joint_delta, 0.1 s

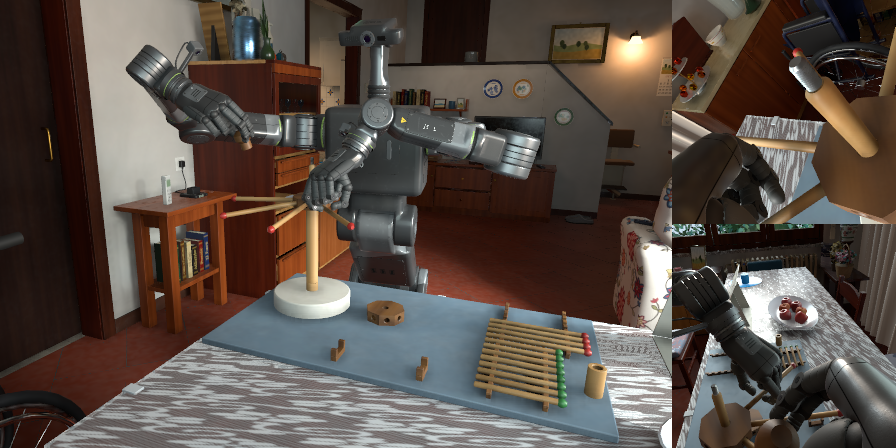R joints 99 44 -69 64 136 -94 -13, 490 -202 409, -51 40 -76, 53 84 8, 29, tips 15 25 124, 24 69 125, 6 69 125, -10 43 56, -22 42 51. L joints 90 27 -75 103 70 -72 29, 487 -7 253, 3 3 -100, -69 73 0, 7, tips 17 -31 106, 18 -63 108, 6 -43 73, -10 -40 65, -21 -39 59. Torso joints 271. Base. Camera 1423 279 476, -93 -27 -24, -28 96 1

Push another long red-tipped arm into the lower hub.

R501500500501500500501485t500512497i499495498m500494498r500499500l500500500 L514534519532512493508501t500500501i500500500m500500501r500500502l500500501 B500500500
